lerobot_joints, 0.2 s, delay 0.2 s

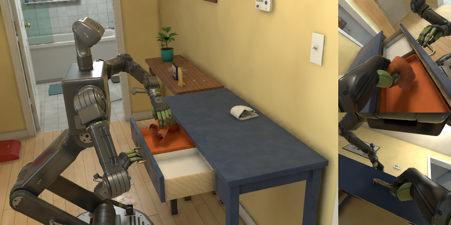R joints 19 37 -117 99 59 95 -55, 202 -45 48, 82 56 -10, 9 5 99, 0, tips 16 41 124, 22 55 127, 4 48 124, -13 47 121, -28 50 110. L joints 76 68 -95 133 84 -36 -12, 326 118 125, 3 -15 -99, -28 95 -15, 8, tips 25 -49 119, 19 -75 125, 3 -70 125, -13 -66 121, -28 -69 110. Torso joints 291. Base. Camera 216 -1624 896, 9 92 -38, 99 -11 -5
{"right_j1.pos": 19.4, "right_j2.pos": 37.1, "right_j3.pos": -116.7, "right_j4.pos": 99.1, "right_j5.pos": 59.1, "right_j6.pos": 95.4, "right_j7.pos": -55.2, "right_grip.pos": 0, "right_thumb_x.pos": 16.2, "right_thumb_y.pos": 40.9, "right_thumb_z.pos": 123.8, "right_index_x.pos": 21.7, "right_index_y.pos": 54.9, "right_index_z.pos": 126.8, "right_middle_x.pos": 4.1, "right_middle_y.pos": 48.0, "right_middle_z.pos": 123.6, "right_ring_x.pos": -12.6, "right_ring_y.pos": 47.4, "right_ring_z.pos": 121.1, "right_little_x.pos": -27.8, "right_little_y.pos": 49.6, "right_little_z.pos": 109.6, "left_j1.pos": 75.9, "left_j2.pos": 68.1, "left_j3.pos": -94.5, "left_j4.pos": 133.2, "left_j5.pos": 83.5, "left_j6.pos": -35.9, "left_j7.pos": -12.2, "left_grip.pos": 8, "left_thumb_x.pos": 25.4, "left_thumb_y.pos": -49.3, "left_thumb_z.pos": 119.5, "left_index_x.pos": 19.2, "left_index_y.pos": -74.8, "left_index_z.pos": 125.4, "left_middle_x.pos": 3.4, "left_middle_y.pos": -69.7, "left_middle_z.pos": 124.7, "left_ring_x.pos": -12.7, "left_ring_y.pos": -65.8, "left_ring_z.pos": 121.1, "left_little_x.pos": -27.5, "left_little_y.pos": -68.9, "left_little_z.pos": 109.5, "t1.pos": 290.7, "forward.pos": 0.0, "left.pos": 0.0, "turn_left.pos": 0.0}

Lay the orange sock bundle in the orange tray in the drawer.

{"right_j1.pos": 19.1, "right_j2.pos": 37.3, "right_j3.pos": -116.9, "right_j4.pos": 99.3, "right_j5.pos": 58.6, "right_j6.pos": 95.8, "right_j7.pos": -55.2, "right_grip.pos": 1, "right_thumb_x.pos": 21.2, "right_thumb_y.pos": 80.9, "right_thumb_z.pos": 99.8, "right_index_x.pos": 17.6, "right_index_y.pos": 21.4, "right_index_z.pos": 108.0, "right_middle_x.pos": 3.9, "right_middle_y.pos": 46.9, "right_middle_z.pos": 123.1, "right_ring_x.pos": -12.6, "right_ring_y.pos": 47.3, "right_ring_z.pos": 121.1, "right_little_x.pos": -24.8, "right_little_y.pos": 45.6, "right_little_z.pos": 107.6, "left_j1.pos": 65.6, "left_j2.pos": 70.3, "left_j3.pos": -99.3, "left_j4.pos": 126.9, "left_j5.pos": 82.3, "left_j6.pos": -26.4, "left_j7.pos": -25.3, "left_grip.pos": 0, "left_thumb_x.pos": 21.2, "left_thumb_y.pos": -75.9, "left_thumb_z.pos": 102.3, "left_index_x.pos": 20.1, "left_index_y.pos": -48.7, "left_index_z.pos": 118.2, "left_middle_x.pos": 4.4, "left_middle_y.pos": -59.7, "left_middle_z.pos": 120.6, "left_ring_x.pos": -11.7, "left_ring_y.pos": -62.8, "left_ring_z.pos": 120.1, "left_little_x.pos": -27.4, "left_little_y.pos": -68.7, "left_little_z.pos": 109.5, "t1.pos": 290.8, "forward.pos": 0.0, "left.pos": 0.0, "turn_left.pos": 0.0}
